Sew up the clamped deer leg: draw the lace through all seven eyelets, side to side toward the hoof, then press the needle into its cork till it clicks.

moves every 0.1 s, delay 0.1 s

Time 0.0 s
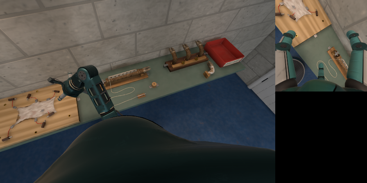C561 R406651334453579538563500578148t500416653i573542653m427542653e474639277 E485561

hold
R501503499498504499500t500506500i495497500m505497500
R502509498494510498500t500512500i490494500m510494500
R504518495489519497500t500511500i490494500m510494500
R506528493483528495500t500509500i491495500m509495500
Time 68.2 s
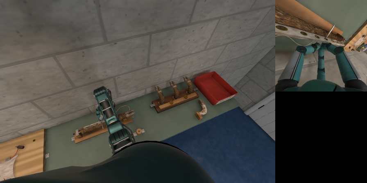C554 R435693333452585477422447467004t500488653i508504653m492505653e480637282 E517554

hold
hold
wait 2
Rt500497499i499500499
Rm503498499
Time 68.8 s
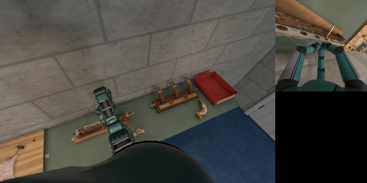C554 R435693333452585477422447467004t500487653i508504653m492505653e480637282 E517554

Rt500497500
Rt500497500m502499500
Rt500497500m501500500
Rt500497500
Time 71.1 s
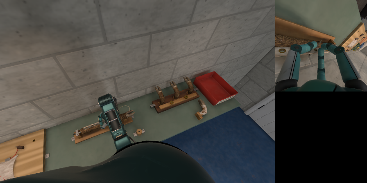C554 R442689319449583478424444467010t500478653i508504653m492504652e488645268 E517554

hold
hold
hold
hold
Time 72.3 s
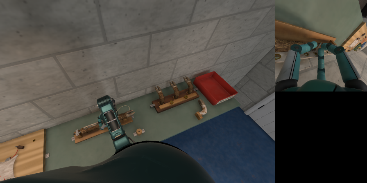C554 R440692319449583478423444469010t500478653i508504653m492504652e487645269 E517554

hold
hold
R501500500
hold
hold
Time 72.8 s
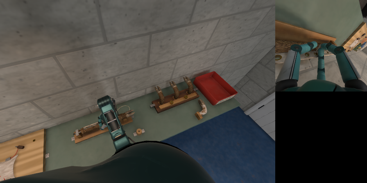C554 R440692319449583478423444469010t500478653i508504653m492504652e487645269 E517554

hold
hold
hold
Rt500502501
hold
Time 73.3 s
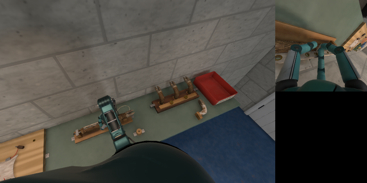C554 R440692319449583478423444469010t500478653i508504653m492504652e487645269 E517554

Rt500502501
Rt500504500
Rt500505499
Rt500505499
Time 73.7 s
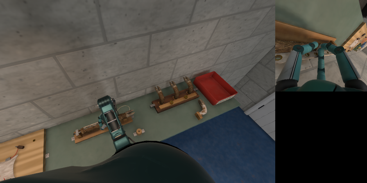C554 R440692319449583478423444469007t500482654i508504653m492504652e487645269 E517554

Rt500505499
hold
Rt500504499
Rt500506498
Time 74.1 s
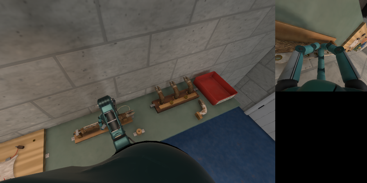C554 R440692319449583478423444469005t500486653i508504653m492504652e487645269 E517554

Rt500507497i499499500m502499500
hold
Ri497498499
Rt500505497
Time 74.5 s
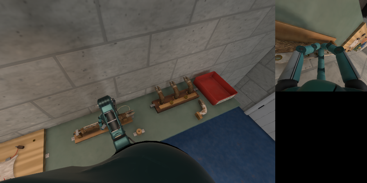C554 R440692319449583478423444469004t500488653i508505653m492504653e487645269 E517554

Rt500504497i496498498m503498499
hold
hold
hold
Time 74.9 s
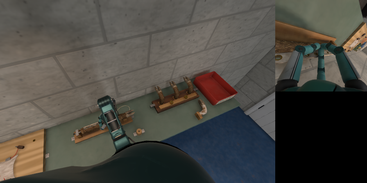C554 R440692319449583478423444469003t500487652i507504653m493504653e487645269 E517554

R502500494
R505499487
R507499483
R508499481
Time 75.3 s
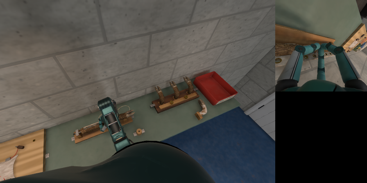C554 R442692316449583478423444469003t500487652i507504653m493504653e488646266 E517554

R509499478
R510498479
R514499489502500500500
R518501500503500499500
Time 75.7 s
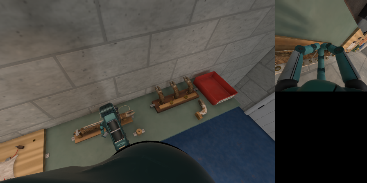C554 R446692307449583478423444469003t500487652i507504653m493504653e492648259 E517554

R518501507504500499500
R514501507503499499500
R508501505
hold
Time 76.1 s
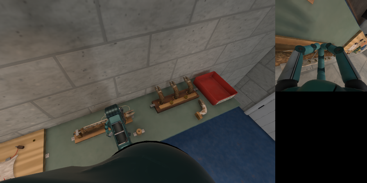C554 R452692310450585482423447465003t500487652i507504653m493504653e494649256 E517554

hold
hold
hold
R499500502501501500500
R498499504
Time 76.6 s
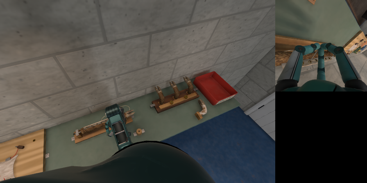C554 R453692310450585482422447466003t500487652i507504653m493504653e495649256 E517554

R498499506501501500500
R497500506
R497501506
R497500507
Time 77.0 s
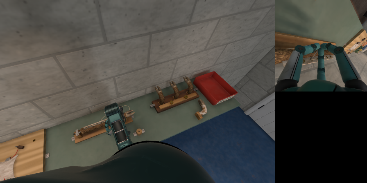C554 R452692313450585484422448466003t500487652i507504653m493504653e494649257 E517554

R496500510
R495500513
R495501514
R495500514
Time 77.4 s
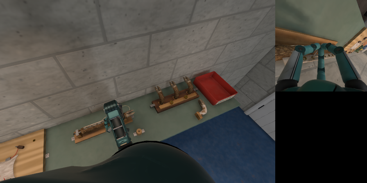C554 R450692317450585484422447466003t500487652i507504653m493504653e492648261 E517554

R495500513
R495500512
R497500507
hold
